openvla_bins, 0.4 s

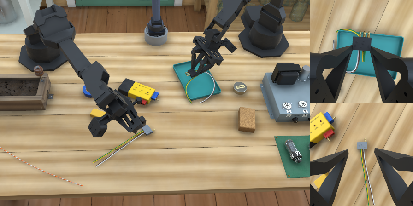R -54 52 1032, 39 33 86, 54 68 -50, 52. L 155 -123 1201, -35 74 57, -38 -67 64, 34. Camera 1737, 2 -62 -78

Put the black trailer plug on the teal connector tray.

127 127 125 128 128 128 198 133 131 163 128 132 132 93
